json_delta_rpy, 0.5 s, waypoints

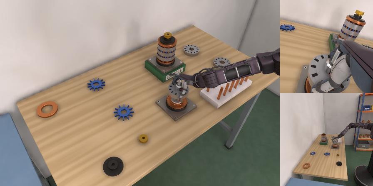R 642 -254 126, 34 30 -89, 80 -59 11, 81, tips 11 -9 102, 24 116 85, 4 88 104, -10 93 101, -26 104 71. Base. Camera 303 453 891, 43 -55 -72, -79 -61 0

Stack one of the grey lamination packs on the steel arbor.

{"arm": {"position": {"x": 0.9, "y": -5.2, "z": 0.4}, "rotation": {"roll": 7.9, "pitch": -5.7, "yaw": -0.3}, "thumb": {"thumb_x": 0.6, "thumb_y": 33.0, "thumb_z": 1.5}, "index": {"index_x": 0.8, "index_y": 3.1, "index_z": -4.0}, "middle": {"middle_x": 0.3, "middle_y": -11.1, "middle_z": 0.9}, "ring": {"ring_x": 0.3, "ring_y": -9.8, "ring_z": 3.0}, "little": {"little_x": -0.1, "little_y": 0.3, "little_z": -0.4}}, "base": {"forward": -0.2, "left": 0.0, "turn_left": 0.0}}
